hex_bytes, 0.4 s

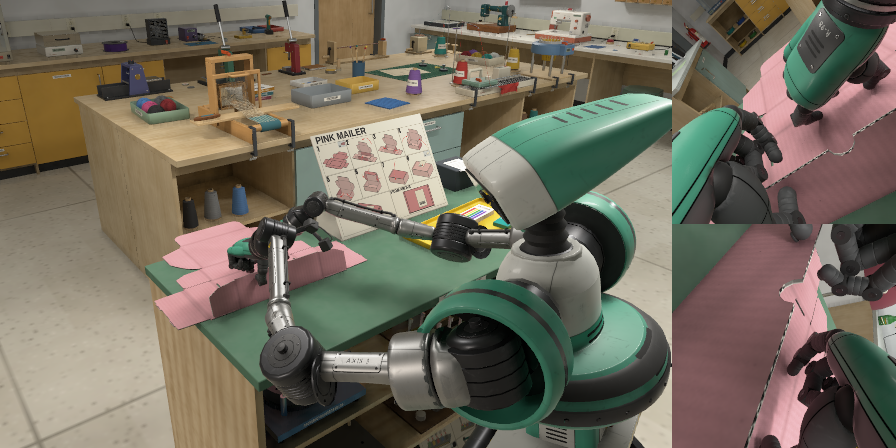R -175 724 1279, -25 88 40, -85 0 -52, 40, tips 14 9 115, 15 85 116, 6 44 75, -10 40 66, -21 39 60. L -189 682 1158, -11 98 15, 60 19 -78, 13, tips 17 -27 105, 17 -67 106, 6 -44 68, -10 -41 61, -21 -40 55. Base. Camera 734, 0 43 90, 100 0 0

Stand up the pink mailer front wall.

8008008008008008009797EF8077F58008008008008008008008008008008008008168D37DD7568077F6EBD8037C97FA80882E7FA8008008007F580380E7FC801810800800800
